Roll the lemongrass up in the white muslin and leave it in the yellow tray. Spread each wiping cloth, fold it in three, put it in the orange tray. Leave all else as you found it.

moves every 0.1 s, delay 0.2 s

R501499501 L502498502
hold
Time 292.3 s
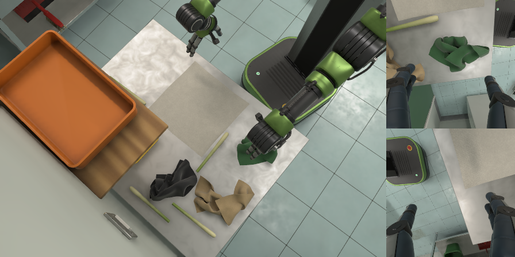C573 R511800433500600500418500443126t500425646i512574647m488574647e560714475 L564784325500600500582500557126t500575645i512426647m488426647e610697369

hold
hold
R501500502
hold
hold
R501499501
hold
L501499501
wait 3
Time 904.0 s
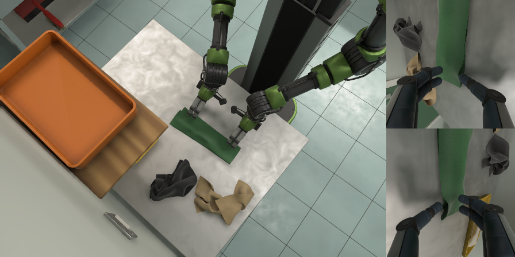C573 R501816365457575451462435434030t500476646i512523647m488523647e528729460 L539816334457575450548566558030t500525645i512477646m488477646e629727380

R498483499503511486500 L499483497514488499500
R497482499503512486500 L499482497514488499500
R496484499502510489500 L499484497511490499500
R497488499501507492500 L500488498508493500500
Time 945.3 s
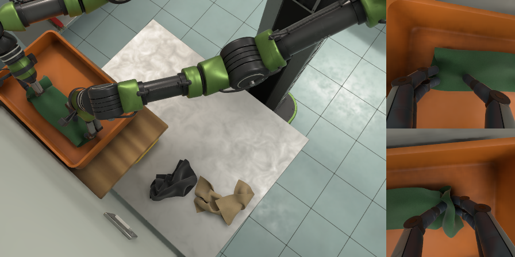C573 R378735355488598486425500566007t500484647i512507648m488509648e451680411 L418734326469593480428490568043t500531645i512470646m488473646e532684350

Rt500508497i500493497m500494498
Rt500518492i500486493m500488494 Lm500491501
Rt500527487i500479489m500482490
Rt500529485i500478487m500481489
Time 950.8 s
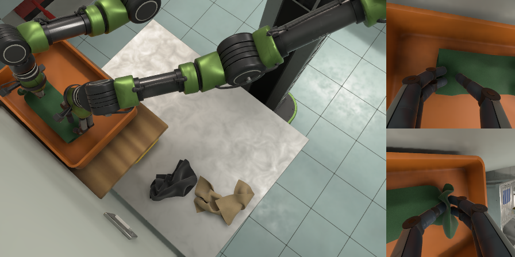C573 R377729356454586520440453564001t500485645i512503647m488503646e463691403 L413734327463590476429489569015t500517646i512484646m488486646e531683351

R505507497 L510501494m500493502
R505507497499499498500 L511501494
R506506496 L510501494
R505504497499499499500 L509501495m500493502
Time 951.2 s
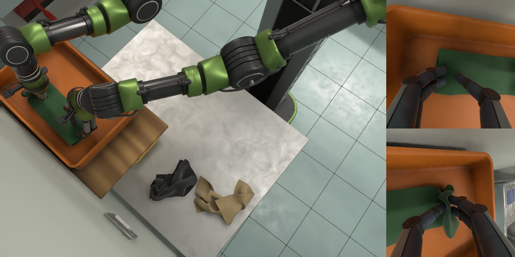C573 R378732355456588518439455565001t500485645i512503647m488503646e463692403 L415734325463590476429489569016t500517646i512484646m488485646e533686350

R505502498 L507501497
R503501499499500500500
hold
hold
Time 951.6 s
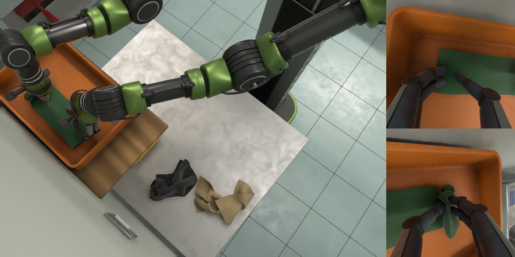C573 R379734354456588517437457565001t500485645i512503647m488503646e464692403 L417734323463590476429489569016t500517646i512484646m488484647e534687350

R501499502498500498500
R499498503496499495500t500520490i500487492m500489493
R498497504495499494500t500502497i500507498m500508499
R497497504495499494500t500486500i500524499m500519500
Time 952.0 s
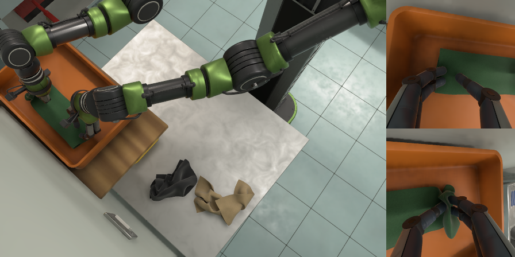C573 R379734354458589516437459566001t500486645i512503647m488504646e463692404 L417734323463590476429489569016t500517646i512484646m488484647e534687350

R498498504495499494500t500481501m500526501
R498499503494498494500t500481501i500522500m500523501
R498499503494498494500t500491501i500511501m500512501
R498499503494498493500t500498500i500505500m500504500
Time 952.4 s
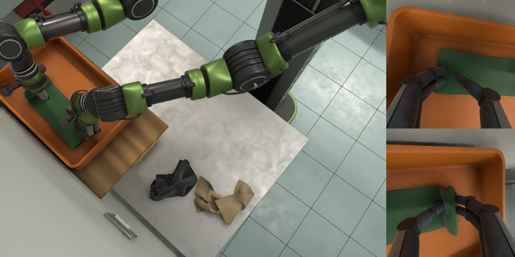C573 R378733355464593510433467567034t500472645i512523646m488524646e460689406 L417734323463590476428489569017t500517646i512484646m488483647e534688350

R499499503494499493500
R499500504494499493500
R498500503495498494500 L503499500
R498499503495498494500 L503497500m500495502
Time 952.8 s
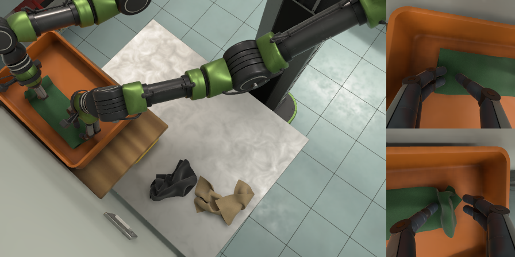C573 R377734356472596502430478568047t500467645i512531646m488531647e456686408 L417734323463590476428489569017t500517646i512484646m488483647e534688350

R499496503 L503493500
R500490502 L503489500m500497501
R502487502 L504484501500500499500m500499500
R502485502 L504481503499499498500m500503499
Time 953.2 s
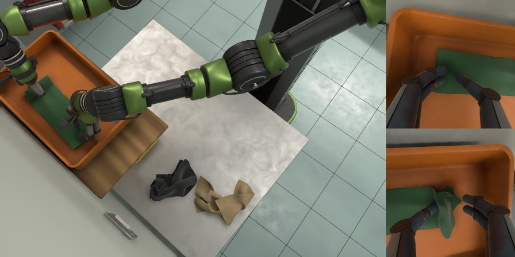C573 R376734356478598497427486567047t500467645i512531646m488531647e453683409 L417733323463590476428489569019t500517646i512484646m488480648e534688350

R503486503 L505479505499499497500m500505498
R502486503 L506480506499499497500
R501489502 L506483505499499497500
R501492502 L505488503
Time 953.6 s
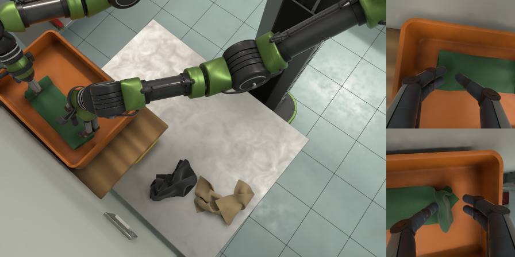C573 R376729357478597496427486567047t500467645i512531646m488531647e453683409 L418727324466591475428491569017t500517646i512484646m488482647e533687350

R502495501 L503492502
hold
hold
hold
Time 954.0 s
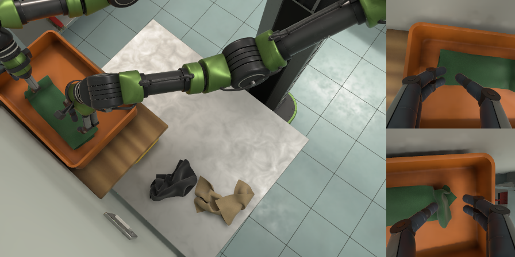C573 R375727358478598496427486567047t500467645i512531646m488531647e453682409 L419724325468591474427493568016t500517646i512484646m488484646e533687351

R505499500498500497500 L501501500
R508499500496499494500 L500503500501500500500
R512501499494498490500 L498507500
R514502499492497486500 L497509500502501501500
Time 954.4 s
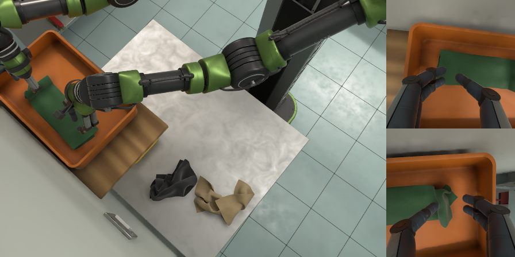C573 R376727357481598495427490567047t500467645i512531646m488531647e452682410 L419724325468591475427493568016t500517646i512484646m488484646e533686351

R514504497492498485500 L496511500503501501500
R513505497492498487500 L496512500503501501500
R511506496495499491500 L497512500503501501500
R509507497 L499511500503501501500
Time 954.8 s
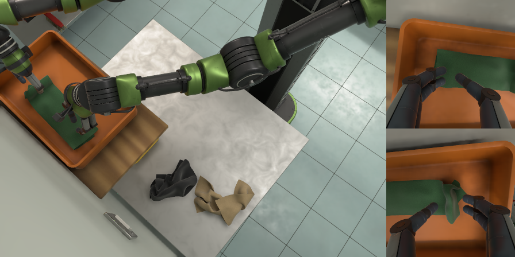C573 R380729356497599485425508565047t500467645i512531646m488531647e449677411 L416728325467592477428491568016t500517646i512484646m488484646e531684350

R508507496 L501509500
R509508497 L502507501
R509508497 L503505501
R508507497 L503504501
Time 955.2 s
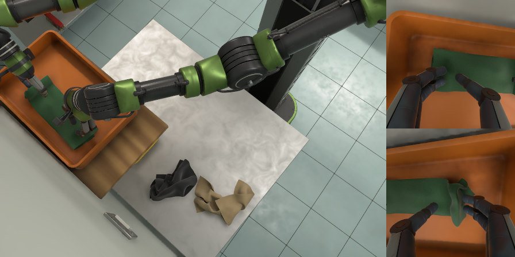C573 R383732354502599483425512565047t500467645i512531646m488531647e448676411 L415732325467592480428489569016t500517646i512484646m488484646e531682349

R507505496 L503505501
R508505496 L502505501
R507504497 L502504501
R507502498 L503502501
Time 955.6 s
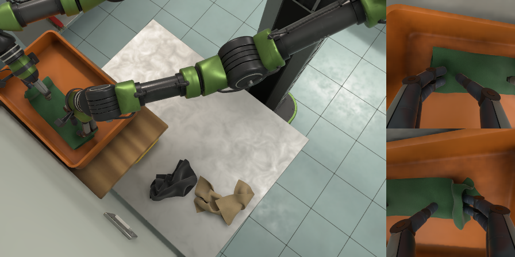C573 R384734353501599483425512565047t500467645i512531646m488531647e450678410 L415734325467592480428489569016t500517646i512484646m488484646e531682349

R505501499 L503501501
hold
hold
Lm500499501
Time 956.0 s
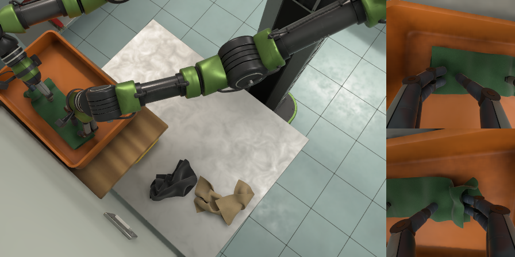C573 R385735352501599483425512565047t500467645i512531646m488531646e450679410 L415735325466592480428489569016t500517646i512484646m488485646e530682349

Rm500500501
hold
R503500501i500500501 Lm500499501
R501500502499500500500
R500501504499500501500m500501501
R497501506
R496501507499500502500 Lm500498501
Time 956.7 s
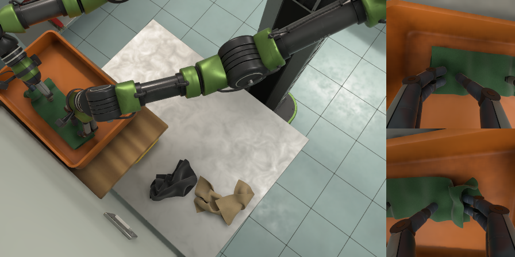C573 R385735353501599483425512565046t500467645i512531647m488529646e450679410 L415734325466592480428489569016t500517646i512484646m488485646e530682349

R495501508498500502500m500504501
R495501508498500502500m500505501
R495501508499500502500
R495501508499500502500m500506501
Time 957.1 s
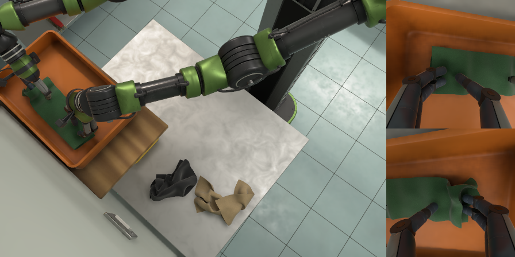C573 R383735355498598481424511564045t500467645i512531647m488528646e450679412 L415734325466592480428489569016t500517646i512484646m488485646e530681349

R495501508499500502500m500507501 Lm500497501
R494501508499500502500i500500499m500508501
R494501508499500502500m500509501 Lm500496502
R494500509499500502500t500502500m500509502
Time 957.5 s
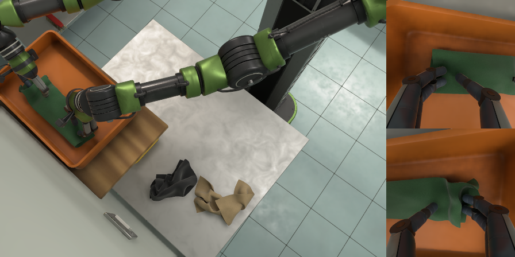C573 R380735357496598480424510564046t500466645i512531647m488528646e449679413 L415735325466592480428489569015t500517646i512484646m488486646e530681349

R494501509499501502500m500509502 Lm500494502
R494501508499501502500t500503500
R496501507499500502500i500498500m500501500 Lm500493502
R498501505499500501500t500507499i500496500m500496500 Lm500492502
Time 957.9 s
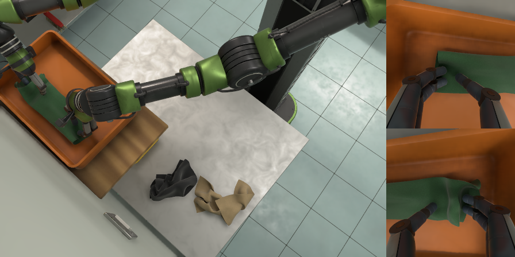C573 R378735359494598479424509565048t500466646i512531646m488530646e449679414 L415735325466592480428489569015t500517646i512484646m488487646e530681349

Rt500508498i500494499m500495499
Ri500496499
Rt500505499i500498500m500498500 L503500499m500492502
Rt500503500
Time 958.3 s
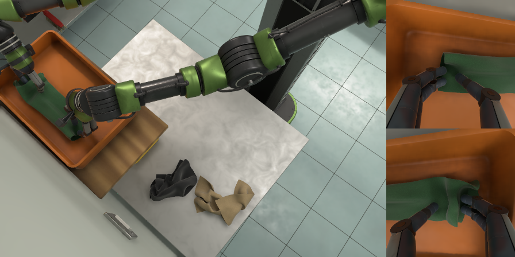C573 R377735360493597479424509564039t500470645i512526646m488525645e448679415 L415735326466592480428489569016t500517646i512484646m488485646e530682349

Rt500501500m500500501 Lm500493502
R502499501i500501500m500501501
R501498502t500501500 L503499500m500495502
R501496502 L503498500
R501494502t500501500m500502501 L502496500m500496502
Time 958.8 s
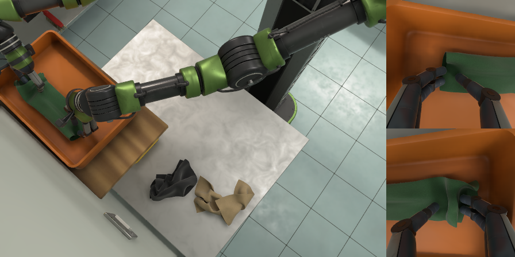C573 R377735360493597479424509564039t500469645i512526646m488525645e448679415 L415735325466592480428489569017t500517646i512484646m488482647e530682349

R501491502 L502494500
R502488503497500501500t500501500 L502491501m500499501
R504486503495499502500 L502490502499500501500m500504499
R507486505493499503500 L501491504m500505498
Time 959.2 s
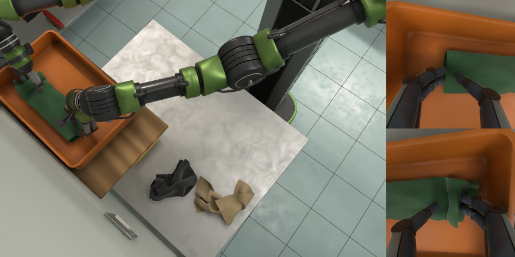C573 R376734361493597479424509564040t500470645i512527646m488526646e448679416 L415734325467592480428489569019t500517646i512484646m488479649e530682349

R508486506493499503500t500498500i500504500m500505500 L499492505499500502500
R509487507493499503500 L497493506498500502500
R508488506494500502500 L496494506
R508490505495500502500 L497495505
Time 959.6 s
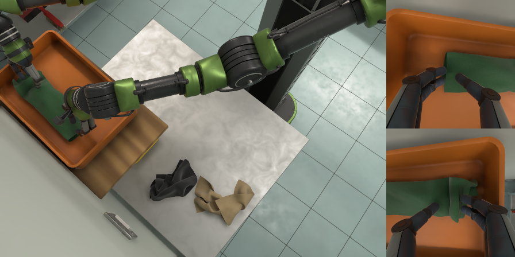C573 R377729362490595471423511563043t500469645i512528646m488528646e452687419 L414731326465591479428489569017t500517646i512484646m488483647e530682350

R506492504 L498496504
R505495502498499501500
hold
hold
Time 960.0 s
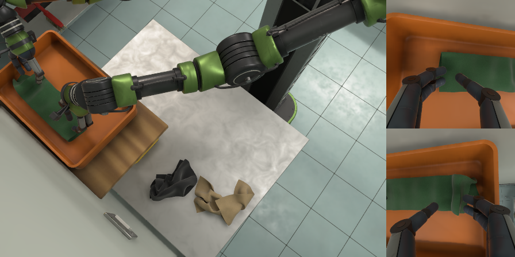C573 R379726364488593466423513562046t500468645i512530646m488531646e454691421 L412730328465591478429489569017t500517646i512484646m488484647e529680351

hold
R502502501499500499500 L501500501500500501500
R502505501499500498500 L499501502
R502509501497499497500 L497502503500501502500
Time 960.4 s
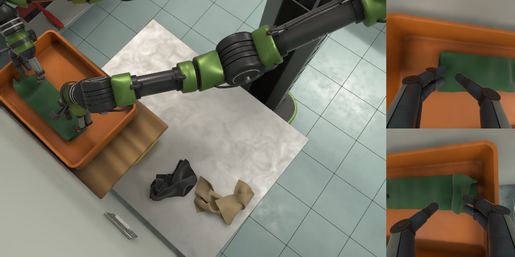C573 R379726364488593465422513562046t500468645i512531646m488531646e454691421 L412730328465591478429489569017t500517646i512484646m488484647e529680351

R503511501497498497500 L496504504
R504512501497498497500 L497506504499501502500
R504511500498499498500 L499506503
R504510499 L501507501
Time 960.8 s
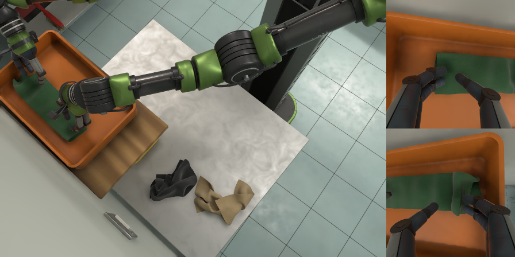C573 R379730364493592462422518560046t500468645i512531646m488531646e453690422 L410732329463590478429488570017t500517646i512484646m488484647e528678351

R504509499 L503506501
R504507499 L504505500
R503505499 L504503501
hold
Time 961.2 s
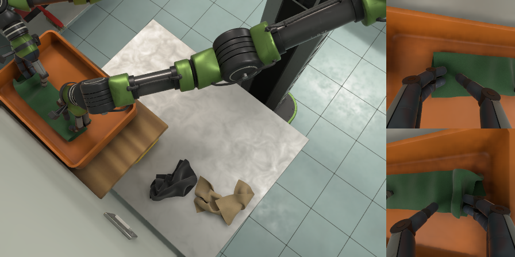C573 R380734363494592461422520559046t500468645i512531646m488531646e453690422 L409734329462590478430488570016t500517646i512484646m488484647e527677351

Ri500500501m500500501
R502501500
Rm500501501
Lm500499501
L503501500
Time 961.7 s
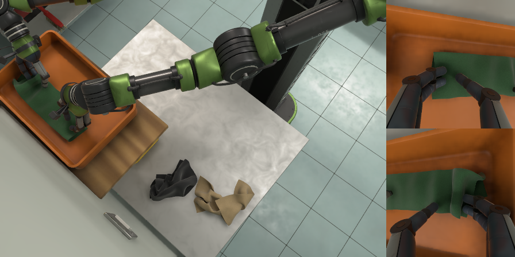C573 R380734363493592461422519559045t500468645i512531647m488530646e453690422 L409734329462590477430488570016t500517646i512484646m488485646e527677351

Rm500502501 Lm500498501
hold
hold
Rm500502501 L504501500
L506501498m500497501
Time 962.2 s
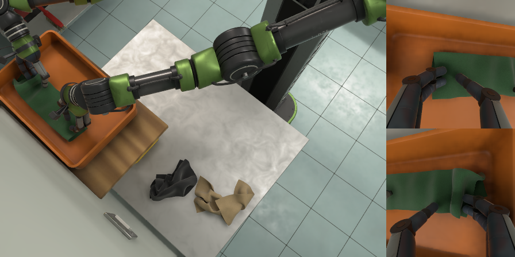C573 R380734363493592461422519559046t500468645i512531647m488530646e453690422 L409734329462590477430488570016t500517646i512484646m488485646e527676351

Rm500503501 L508501496
L510501495
L511501494m500496502
Rm500504502 L511501493
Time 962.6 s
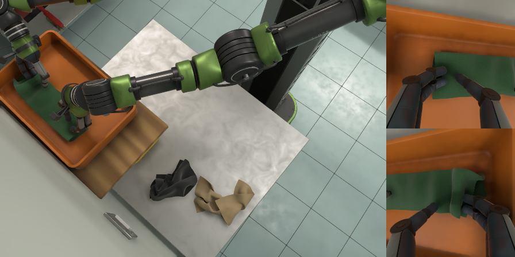C573 R380734363493592461422519559045t500468645i512531647m488530646e453690422 L411734328462590477430488570016t500517646i512484646m488486646e528679351

L511501493m500495502
L511501493m500494502
L511501493
Rm500505501 L511501492m500493502
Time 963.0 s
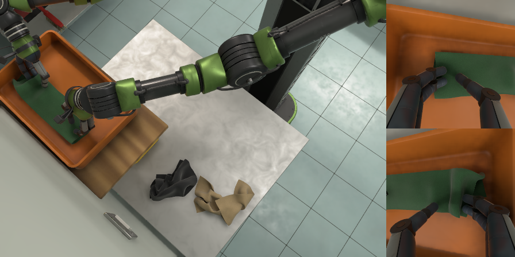C573 R380734363493592461422519559045t500468645i512531647m488530647e453690422 L413734326462590478430488570015t500517646i512484646m488486646e531683350

L511501492
L511501493m500493502
Rm500506501 L509501494
L507501496m500493502
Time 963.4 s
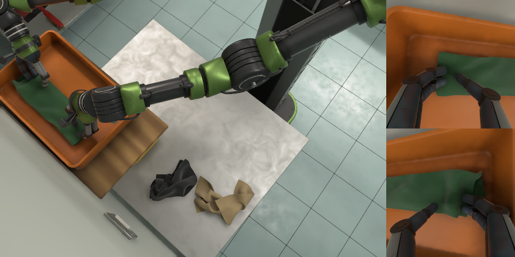C573 R380734363493592461422519559045t500468645i512531647m488530647e453690422 L416734324462590478430488570016t500517646i512484646m488485646e533686349

Rm500506501 L505501497
Rm500506501
hold
Rm500507501 Lm500496501
